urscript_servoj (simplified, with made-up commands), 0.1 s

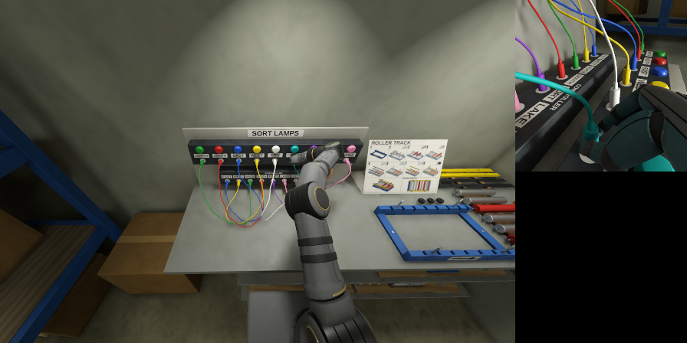R joints -16 59 -60 65 -75 -82 23, 670 -12 229, 71 5 -70, -8 100 -1, 2, tips 16 29 103, 13 49 105, 6 38 52. Torso joints 581. Base. Head 0 42. Camera 21 160 741, 75 0 -66, 0 -100 0
servoj([-0.2823, 1.0334, -1.0449, 1.1365, -1.3006, -1.4354, 0.4065])
rq_move(249)
set_thumb([0.016, 0.029, 0.103])
set_index([0.013, 0.049, 0.105])
set_middle([0.006, 0.038, 0.052])
set_torso([0.581])
set_base([0.000, 0.000, 0.0000])
set_head([0.0013, 0.7250])

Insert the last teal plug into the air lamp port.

servoj([-0.2836, 1.0386, -1.0415, 1.1394, -1.2820, -1.4028, 0.4008])
rq_move(255)
set_thumb([0.016, 0.059, 0.087])
set_index([0.020, 0.017, 0.085])
set_base([0.000, 0.000, -0.0001])
